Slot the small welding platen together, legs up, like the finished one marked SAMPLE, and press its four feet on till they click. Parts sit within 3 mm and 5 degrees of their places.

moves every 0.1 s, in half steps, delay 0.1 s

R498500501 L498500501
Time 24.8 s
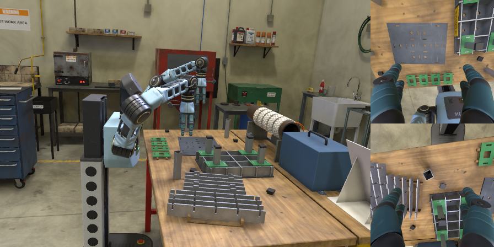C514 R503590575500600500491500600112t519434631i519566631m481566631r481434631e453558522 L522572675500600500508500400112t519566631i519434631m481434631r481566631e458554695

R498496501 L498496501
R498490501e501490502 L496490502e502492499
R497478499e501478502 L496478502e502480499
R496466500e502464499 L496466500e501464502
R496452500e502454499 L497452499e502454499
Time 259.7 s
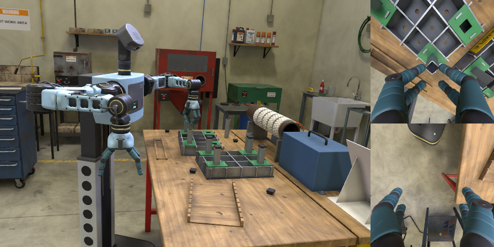C514 R450599472500600500598500520112t519436631i519564631m481564631r481436631e377546493 L512604666499600499576500435024t519520631i519480631m481480631r481520631e467552728

hold
B501504497
B505515491
B510530482
B515543474
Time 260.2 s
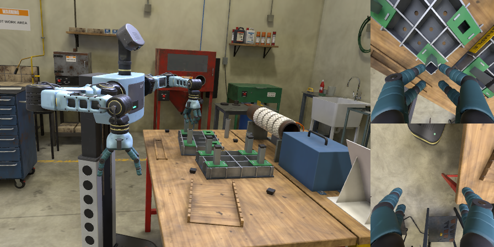C514 R449600473500600501598500518112t519436631i519564631m481564631r481436631e377546495 L514603667499600500575501434024t519520631i519480631m481480631r481520631e469552730

B518552468
B519554467
B517550469
B513540475
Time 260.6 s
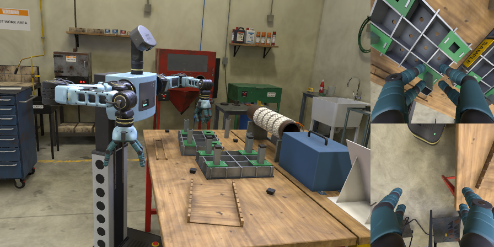C514 R450599491500600500600500509112t519436631i519564631m481564631r481436631e378546516 L532604678498600499569500428024t519520631i519480631m481480631r481520631e490552742

B508526484
hold
hold
hold
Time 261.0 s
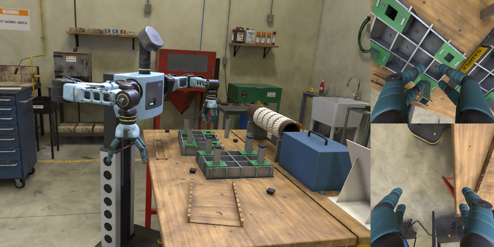C514 R450599497499600500600501505112t519436631i519564631m481564631r481436631e380546529 L539604681498600499566501425024t519520631i519480631m481480631r481520631e504552748

hold
hold
hold
hold
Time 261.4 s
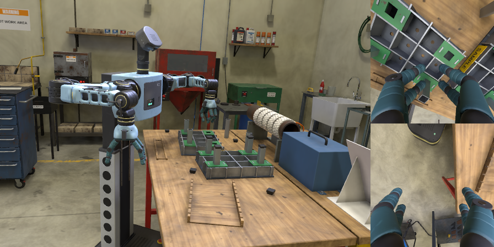C514 R450599496500600500600500506112t519436631i519564631m481564631r481436631e380546528 L538604680499600500566501425024t519520631i519480631m481480631r481520631e503552748

hold
hold
L504492513500502500500
L514486529t500501499i500499500
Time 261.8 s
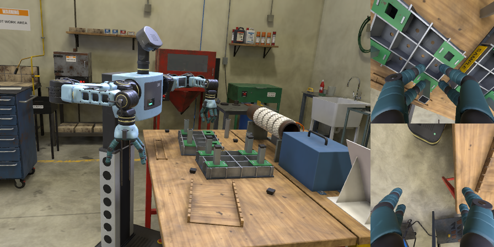C514 R450599497500600500600500506112t519436631i519564631m481564631r481436631e380546528 L538604681499600500566501425024t519520631i519480631m481480631r481520631e503552748

L529484557500506500500t500501499
L542490578499508498500t500501500m500499500r500501500
L552496599499512498500
L560502611499512498500t500501500i500499500
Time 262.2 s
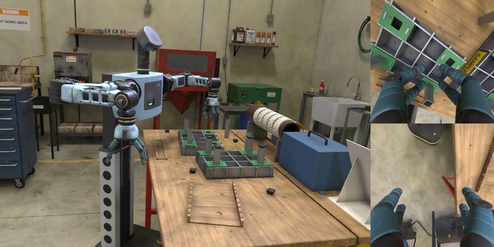C514 R450599497500600500600500506112t519436631i519564631m481564631r481436631e380546528 L545602691499600499563500422026t519521631i519479631m481479631r481521631e497551751

L564504620502514499500t500501500r500501500
L568506623502514499500i500499500m500499500r500501500
L569506625502514499500
L569506625501514497500t500501500i500499500r500501500
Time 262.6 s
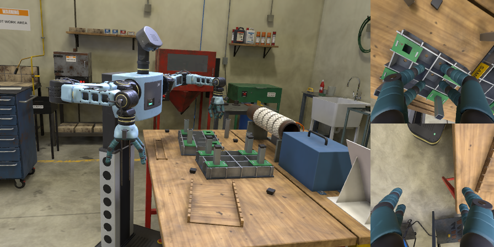C514 R450599497500600500600500506112t519436631i519564631m481564631r481436631e380546528 L554602708498600499558500418027t519522631i519478631m481478631r481522631e493549753

L569506625501514497500
L569504625501514497500t500501500i500499500m500499500r500501500
L568504623503514496500
L568506623503514496500t500501500i500499500m500499500r500501500
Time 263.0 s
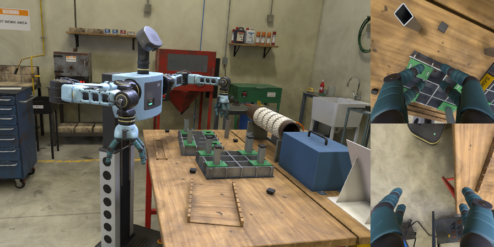C514 R450599497500600500600500506112t519436631i519564631m481564631r481436631e380546528 L566603728498600498551499414029t519523631i519477631m481478631r481523631e493549753

L565508617503514496500
L559510609503512496500t500501500i500499500m500499500r500501500
L547520588502510499500
L534530566504508498500
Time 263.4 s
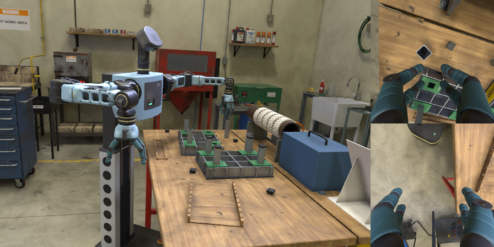C514 R450599497500600500600500506112t519436631i519564631m481564631r481436631e380546528 L576605746499600499545499411031t519524631i519477631m481477631r481523631e499551750

L522536541
L510534522
L504524509
hold
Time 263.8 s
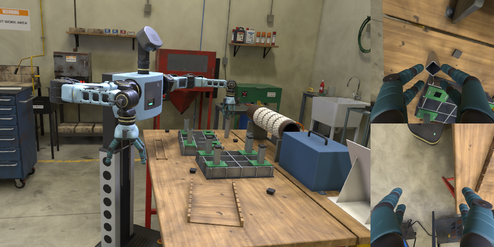C514 R450599497500600500600500506112t519436631i519564631m481564631r481436631e380546528 L580610753499600499542500409031t519524631i519476631m481476631r481524631e504554748

hold
hold
hold
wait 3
L500514500
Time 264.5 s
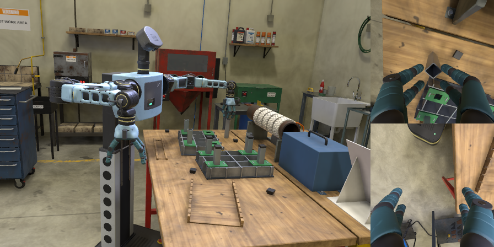C514 R450599497500600500600500506112t519436631i519564631m481564631r481436631e380546528 L580611753500600500542500409031t519524631i519476631m481476631r481524631e504554747

L504532498499502498500
L504550498
L502558499t500495500i500505500m500504500r500495500
L500558500
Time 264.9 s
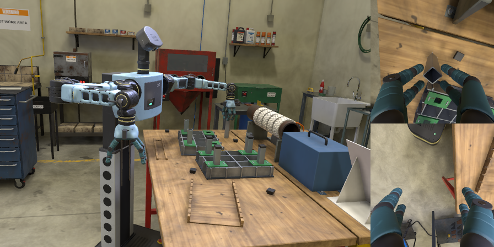C514 R450599497500600500600500506112t519436631i519564631m481564631r481436631e380546528 L581616753500600500541500409031t519524631i519476631m481476631r481524631e505555747

L497550499m500504500r500495500
L497534499t500495500i500505500m500504500r500495500
Lt500495500i500505500m500504500r500495500
Lt500495500i500505500m500504500r500495500
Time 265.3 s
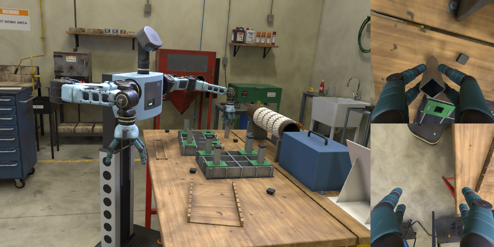C514 R450599497500600500600500506112t519436631i519564631m481564631r481436631e380546528 L581624753500600500541500409019t519517631i519482631m481481631r481518631e506557746

Lt500495500i500505500m500504500r500495500
Lt500495500i500505500m500504500r500495500
L498498501t500495500i500505500m500504500r500495500
Lt500495500i500502500m500504500r500499500
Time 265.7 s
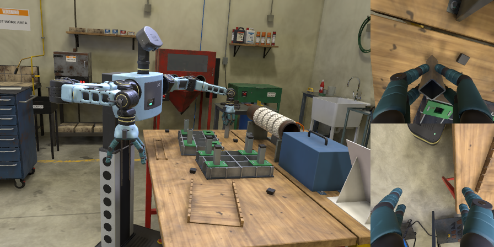C514 R450599497500600500600500506112t519436631i519564631m481564631r481436631e380546528 L581625753500600500541500409007t519511631i519488631m481486631r481512632e506557746

Lt500499500i500502499m500501500r500498499
Lt500490494i500518491m500516492r500482491
L496496502t500480488i500532480m500531482r500467480
L496484500t499474483i500539471m500538472r500461470
L494464496500498500500t499476485i500537472m500537473r500462471
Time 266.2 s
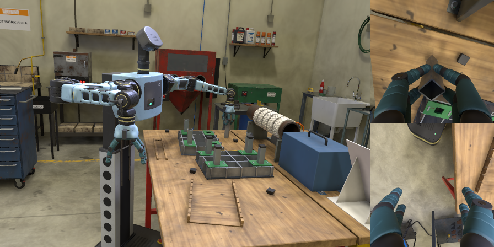C514 R450599497500600500600500506112t519436631i519564631m481564631r481436631e380546528 L581625753500600500541500409001t519508630i519490630m481488630r481510630e506557746

L484442490500494500500t499477486
L469426482500490500500i500536473r500463472
L447414468500482500500
L427412455500476500500
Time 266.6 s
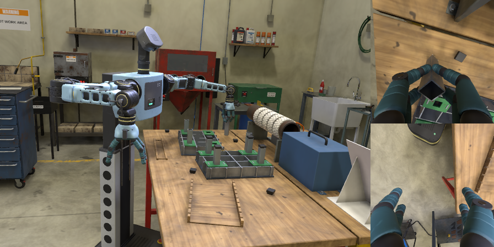C514 R450599497500600500600500506112t519436631i519564631m481564631r481436631e380546528 L579618752500600500544500410000t520507629i519491630m481489630r481509630e503554748

L411416445498470501500e419466534
L404424438498468501500e416474529
L397442434498464501500
L392460432498462501500
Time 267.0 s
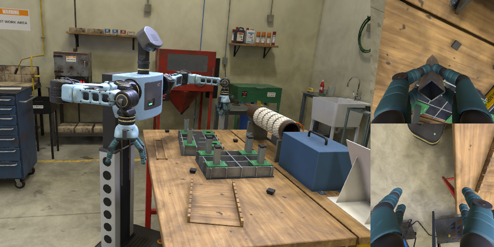C514 R450599497500600500600500506112t519436631i519564631m481564631r481436631e380546528 L565603743502600500558499419000t520507629i519491630m481489630r481509630e487548754

L396478435498464501500
L405492441497468504500
L427512455497476504500
L450528469497482504500
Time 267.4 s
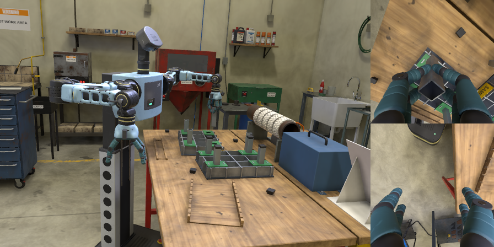C514 R450599497500600500600500506112t519436631i519564631m481564631r481436631e380546528 L550600733502600501573499431000t520507629i519491630m481489630r481509630e475544756

L472534483
L487532491
L494520496
L496510497t498479487
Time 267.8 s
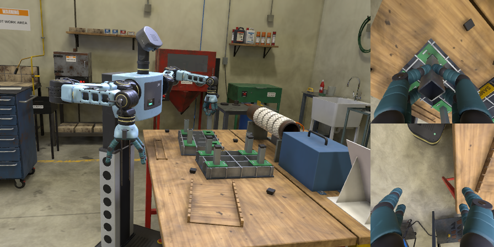C514 R450599497500600500600500506112t519436631i519564631m481564631r481436631e380546528 L545604730501600500576499436000t520507629i519491630m481489630r481509630e473543756

hold
hold
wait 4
L500506500501498502500
L502514499502498504500
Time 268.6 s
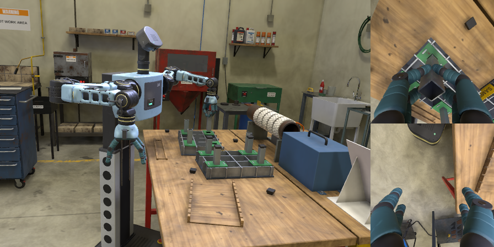C514 R450599497500600500600500506112t519436631i519564631m481564631r481436631e380546528 L545606730501600500576499436000t520507629i519491630m481489630r481509630e473543756

L502518499
L502518499
L500516500
L498514501
